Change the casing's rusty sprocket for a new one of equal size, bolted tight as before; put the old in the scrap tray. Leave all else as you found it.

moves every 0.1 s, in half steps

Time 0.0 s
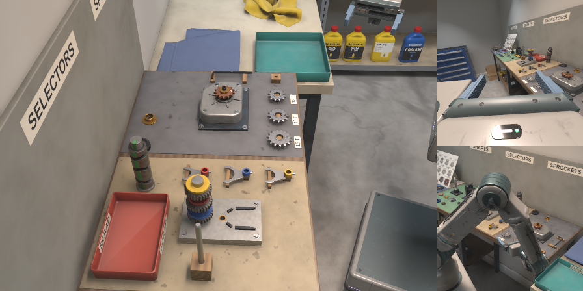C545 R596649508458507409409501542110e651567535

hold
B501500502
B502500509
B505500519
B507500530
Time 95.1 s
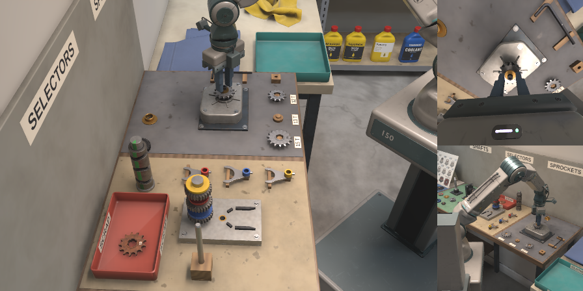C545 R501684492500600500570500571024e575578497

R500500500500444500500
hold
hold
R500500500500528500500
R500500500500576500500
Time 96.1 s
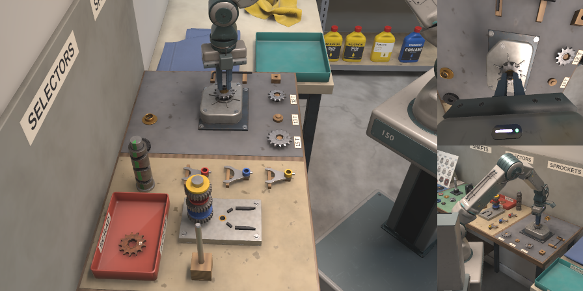C545 R501685492500600500600500505012e573575489

R499500499500630500500
R499500499499630501500
R499500499499628501500
R499500499499628501500
R499500499499630499500
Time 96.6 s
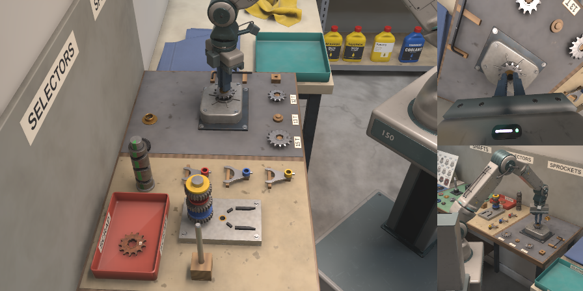C545 R501685492500600500548500412012e570573478

R497500500499630499500
R497500500499628499500
R497500500499628501500
R497500500499630501500e493500466
R497500500500630500500
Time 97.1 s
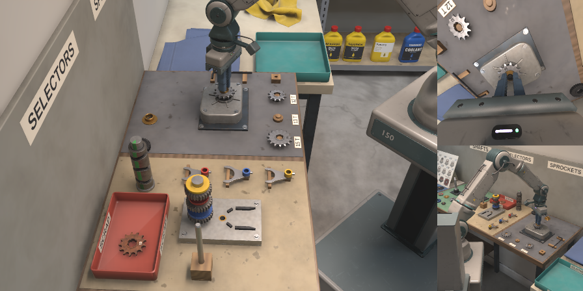C545 R501685492500600500441500419012e567573468

R499500501500630500500
R499500501500628500500
R499500501500628500500
R499500501500630500500
R499502501500630500500
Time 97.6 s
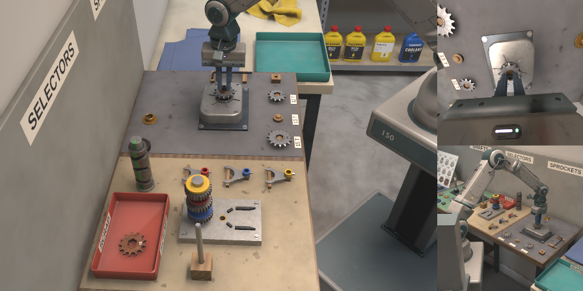C545 R501685492500600500400500507012e564575458

R500502500500630500500
R500502500500628500500
R500502500500628500500
R500502500500628500500
R500502500500630500500
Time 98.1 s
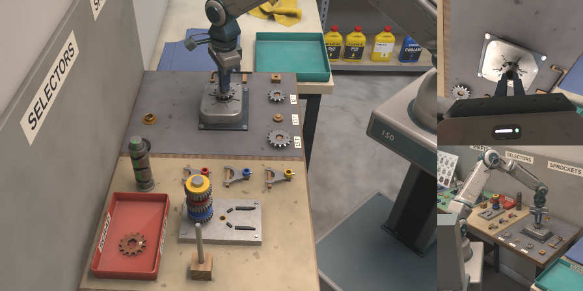C545 R501685492500600500473500596012e561579448

R500502500499630499500
R500502500499602499500
R500502500500554500500
hold
R500502500500502500500
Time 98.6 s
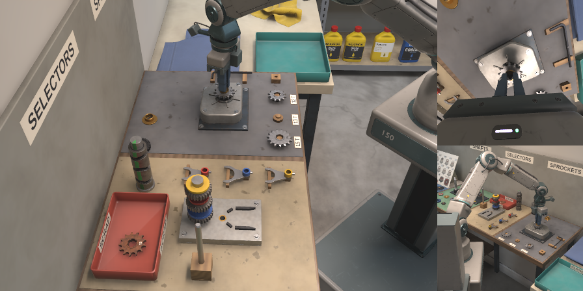C545 R501685492500600500541500591012e559583441

hold
hold
R500502500500500500512
hold
hold
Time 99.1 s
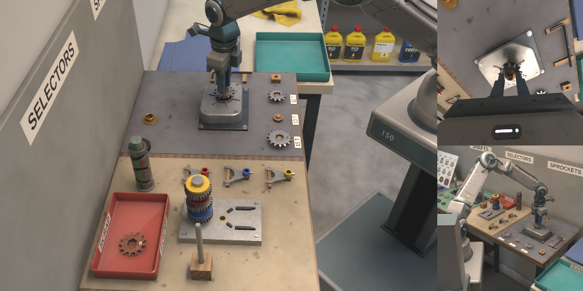C545 R501685492500600500541500591024e559583441

hold
R500498500500492500500
R500498500500450500500e508484523
R500500500500404500500
R501500501501376501500
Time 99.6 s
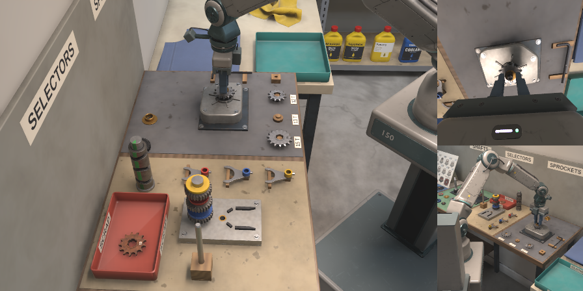C545 R501685492500600500510500599024e560581445

R500500500501370501500
R499498499501370501500
R500498500501370499500
R500498500501372499500
R500500500500372500500
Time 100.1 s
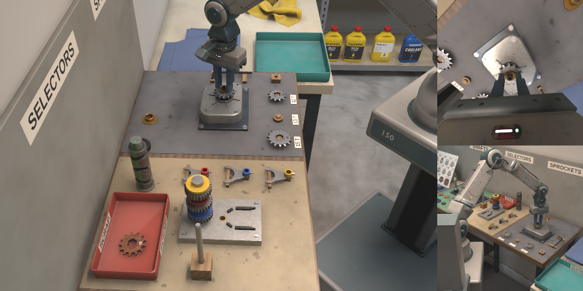C545 R501685492500600500415500552024e563576455

R500500500500372500500
R501500501500370500500
R501500499500370500500
R500498500500370500500
R500500500501372501500
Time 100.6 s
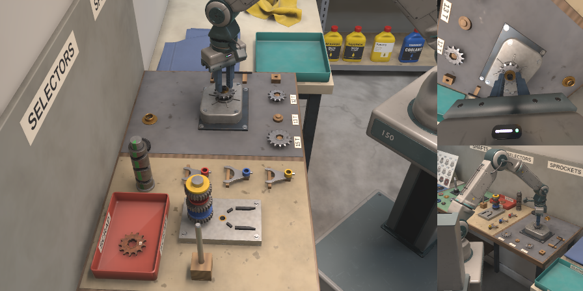C545 R501685492500600500416500446024e566573465

R500500500501372501500
R500500500501370499500
R500500500501370499500
R500500500500370500500e513502549
R500500500500372500500
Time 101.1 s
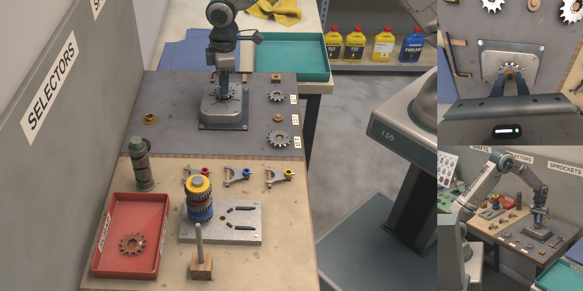C545 R501685492500600500523500403024e569573475

R501498501500372500500
R500500497501372501500
R500500500501370501500
R500500500500370500500
R500502500501372499500
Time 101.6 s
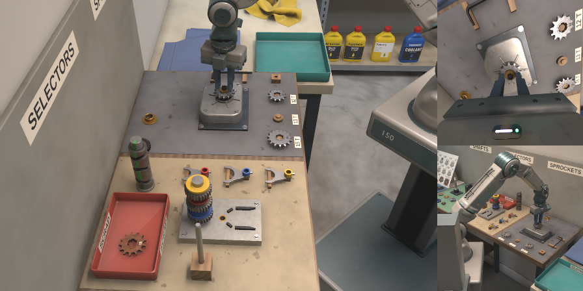C545 R501685492500600500595500468024e572574486

R500502500500372500500
R501500499501370501500
R501500501501370501500
R500500500500370500500e511518547
R500500500500380500486
